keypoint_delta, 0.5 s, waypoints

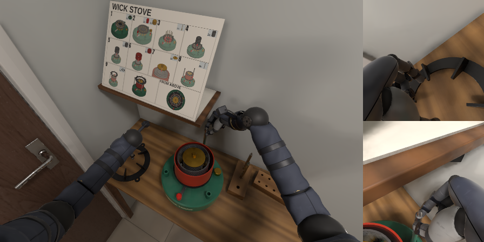R 104 532 455, -48 88 -5, -8 1 100, 1, tips 15 36 124, 16 57 125, 7 46 63, -10 43 56, -22 42 51. L -264 702 460, 0 100 0, 88 0 -48, 41, tips 15 -8 125, 15 -86 126, 6 -44 74, -10 -40 66, -21 -39 60. Base. Camera 771, 0 72 69, 100 0 0

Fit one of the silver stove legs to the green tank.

R501507499500500505500500496t502514495i502486495m500499501r500500500l500500500 L500500500504500497496500502t500500500i500500500m500500499r500500500l500500500 B500500500
